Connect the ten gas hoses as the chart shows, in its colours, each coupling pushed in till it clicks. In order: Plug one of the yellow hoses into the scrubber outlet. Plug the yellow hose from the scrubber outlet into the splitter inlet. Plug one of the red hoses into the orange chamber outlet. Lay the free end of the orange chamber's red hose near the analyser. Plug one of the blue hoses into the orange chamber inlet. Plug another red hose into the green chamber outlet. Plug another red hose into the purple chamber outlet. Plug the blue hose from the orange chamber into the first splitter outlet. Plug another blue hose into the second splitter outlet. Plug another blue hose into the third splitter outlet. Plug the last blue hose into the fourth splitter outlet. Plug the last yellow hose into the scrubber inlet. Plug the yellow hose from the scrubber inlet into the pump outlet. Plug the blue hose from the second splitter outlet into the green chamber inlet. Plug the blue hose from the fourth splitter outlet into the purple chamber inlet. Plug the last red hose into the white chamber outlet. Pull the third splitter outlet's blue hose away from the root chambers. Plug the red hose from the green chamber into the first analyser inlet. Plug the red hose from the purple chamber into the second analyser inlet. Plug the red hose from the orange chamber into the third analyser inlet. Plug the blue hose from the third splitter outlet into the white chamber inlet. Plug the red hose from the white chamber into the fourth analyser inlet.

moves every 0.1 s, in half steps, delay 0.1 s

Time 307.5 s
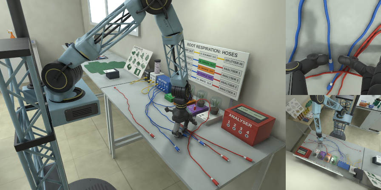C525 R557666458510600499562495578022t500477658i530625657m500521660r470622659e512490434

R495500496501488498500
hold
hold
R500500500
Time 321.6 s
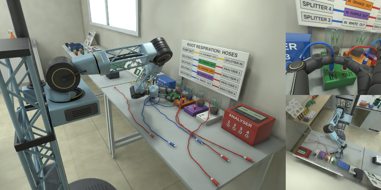C525 R555647573597503524524493403000t500486659i530616665m500508661r470615665e524555494

hold
Rt500507496m500491494r500497502
hold
Rt500508496m500489494r500497502
hold
Rt500508495i500499501m500488493r500496502
R499510497t500509495i500498501m500487492r500497502
R499514497t500509494i500499501m500486491r500497502
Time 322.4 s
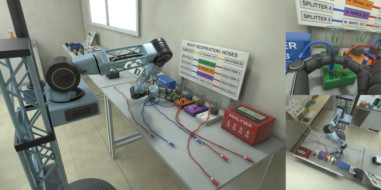C525 R555647573597503524524493403000t500486659i530614666m500508661r470608669e524555494

R499518497t500510494i500499501m500485491r500497502
R498520499i500497502m500485490r500496502
R498522499t500511493i500498501m500484490r500496502
R499524497m500483489r500496502
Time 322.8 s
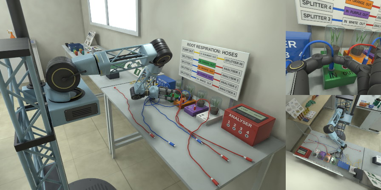C525 R555649573597503524524493403000t500486659i530611668m500508661r470605671e524557494

R497518497t500512492i500497502m500482488r500497502
Ri500494504r500496502
Rt500513491i500493504m500481487r500496502
hold
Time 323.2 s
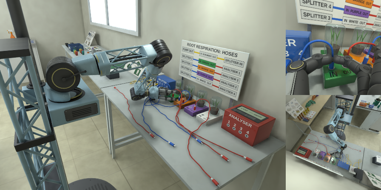C525 R555649573597502524524494403000t500486659i530607670m500508661r470600673e524557494

Rt500514491i500496502m500479486r500497502
Ri500495503r500497502
hold
R498512499
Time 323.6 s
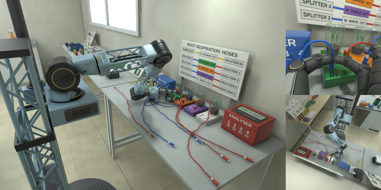C525 R555649573597502524524494403000t500486660i530600674m500508661r470597675e524557494

R500504500i500498501r500498501
R500502500t500510492i500504498m500484489r500504498
Rt500501496i500513492m500497495r500517490
Rt500494498i500520486m500509498
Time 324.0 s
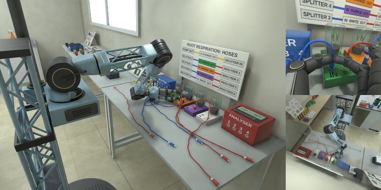C525 R555649573597503524524493403000t500486659i530604673m500508661r470601673e524556494

Rt500492499m500512499r500516490
Rt500491501i500514489m500512501r500514489
Rt500493501m500506501r500512491
Rt500496500
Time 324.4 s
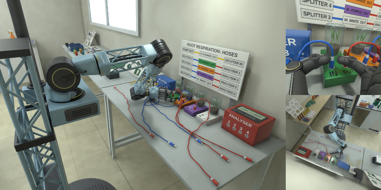C525 R555650573597503524524493403019t500478658i530623659m500520660r470621660e524557494

Rm500499500
Ri500501499
hold
Rt500500501
Rt500501500
R498500499t500499500m500502500
R483498495
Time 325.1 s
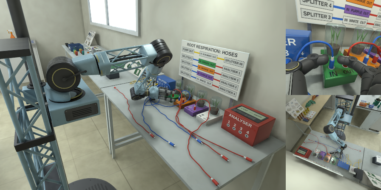C525 R555650573597503524524493403020t500477658i530625657m500520660r470624658e524557494

R459496490
R435492485
R418490480498500504500
R405488474494500519500t500501500
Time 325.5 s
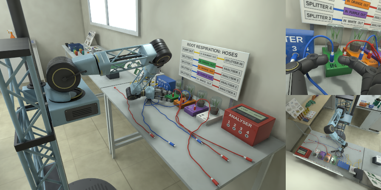C525 R543648570597505525525493403023t500476658i530625657m500521660r470624658e523556496

R393486472491502539500
R388480468487502553500
R388476468485502559500e523458438
R403458474484500560500
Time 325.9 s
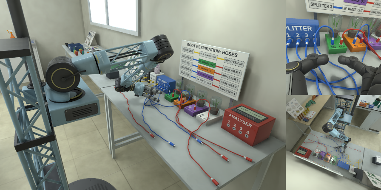C525 R519645563590539522527493404022t500476658i530625657m500521660r470624658e526548488

R422438479485500563500
R444420484485500565500e521432390
R460414488483500562500e519446389
R473426493487500553500
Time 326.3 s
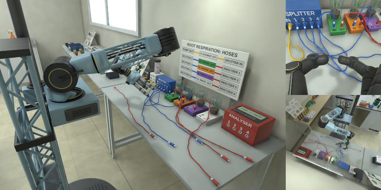C525 R505631559564575515529495404022t500476658i530625657m500521660r470624658e530535467

R482446497491500539500
R491470501495500524500
R497488501
hold
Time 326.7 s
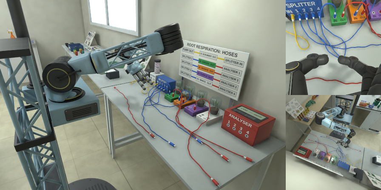C525 R502624559549586512530496405022t500476658i530625657m500521660r470624658e531532459

hold
R506506474495484491500
R513512447487468484500
R518514423480456479500e497466443
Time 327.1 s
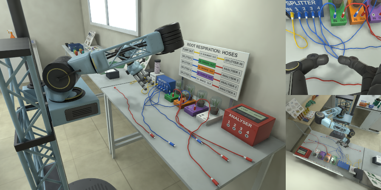C525 R504625554553584514540490409022t500476658i530625657m500521660r470624658e531529455

R522518414475450477500e495462433
R525522406470448479500e491458425
R527520401468450483500e485452419
R532520394466452488500e478450409
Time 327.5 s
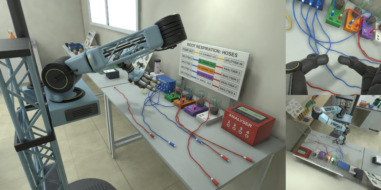C525 R509629535559579518567465434022t500476658i530625657m500521660r470624658e529521440

R533524391462454493500e474448403
R533524386462456498500e464442397
R533524386465458501500e456438396
R537522388465460505500e448438399
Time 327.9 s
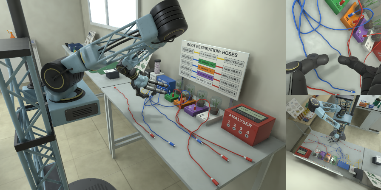C525 R516634511556581516582450471022t500477658i530625657m500521660r470624658e522509418

R539522388468464511500e440440402
R536522385471466514500e434440408
R532522384474468515500e429440419
R532522384476468516500e429440437
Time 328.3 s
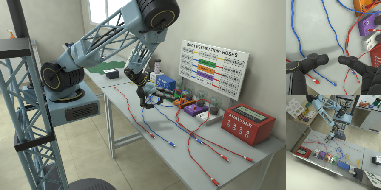C525 R523640487545589511589454505022t500477658i530625657m500521660r470624658e509496399

R533522386477468519500e431440457
R534520395480468518500e440442478
R532518405482470517500e451450498
R526518415484474517500e464452524
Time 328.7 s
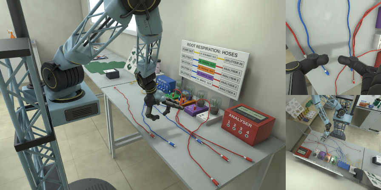C525 R530644464531595507589468532022t500477658i530625657m500521660r470624658e496485393

R522514429487478516500e475456540
R520510439488478514500e486470535
R520510441488478513500
R519514443488478513500
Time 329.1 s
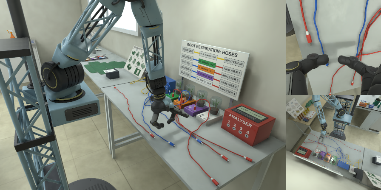C525 R534647450520598503585481549022t500477658i530625657m500521660r470624658e492478399

R518516445488480513500e508520471
R519518447488478514500e510542437
R517522448490480513500e510552427
R508532469494488509500e519546454
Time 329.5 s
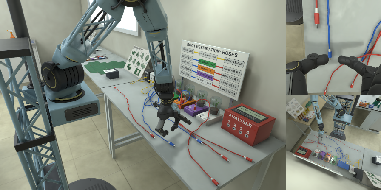C525 R537651438511599498578493562022t500477658i530625657m500521660r470624658e494486388

R502536490
R500526500
hold
hold
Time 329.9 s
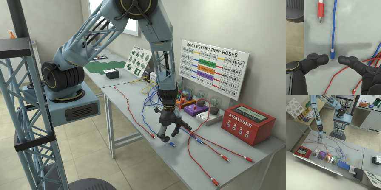C525 R538657437509600497577495564022t500477658i530625657m500521660r470624658e498490386

hold
hold
R499504502
R498508504500498500500
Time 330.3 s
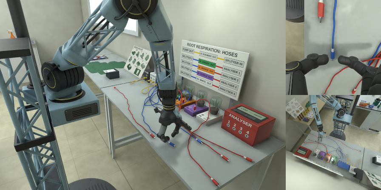C525 R538657437509600497577495564022t500477658i530625657m500521660r470624658e498490387

R498510504
R498510504
R498510504500498500500
R498510504
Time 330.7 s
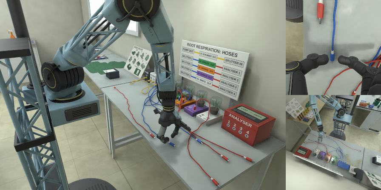C525 R537659438509600497576495565022t500477658i530625657m500521660r470624658e499492387

R498510504
R497510503
R499510502
R499510502498498499500
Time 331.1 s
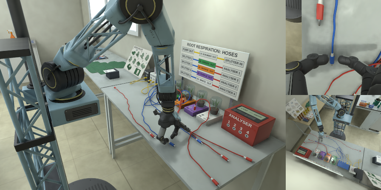C525 R537661438509600497576495565022t500477658i530625657m500521660r470624658e501494387

R500510500
R499510502
R500508500
R500506500
